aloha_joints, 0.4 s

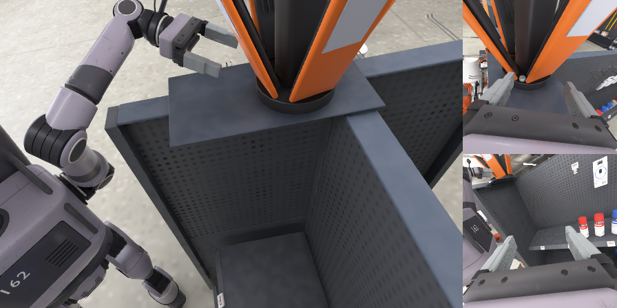R joints -9 44 49 113 -48 87 -36, 325 -362 1154, 41 91 -7, 89 -42 -20, 94. L joints 149 -11 74 90 -81 -88 109, 357 537 1489, 92 27 -29, 28 -96 1, 94. Torso joints 410. Camera 715 141 1826, -44 45 -78, 80 59 -11
[2.607, -0.192, 1.300, 1.570, -1.407, -1.529, 1.906, 1.00, -0.162, 0.771, 0.860, 1.977, -0.839, 1.525, -0.633, 1.00, 0.410]

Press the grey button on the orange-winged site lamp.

[2.505, -0.183, 1.355, 1.531, -1.313, -1.436, 1.945, 1.00, -0.162, 0.771, 0.860, 1.977, -0.838, 1.525, -0.634, 1.00, 0.410]
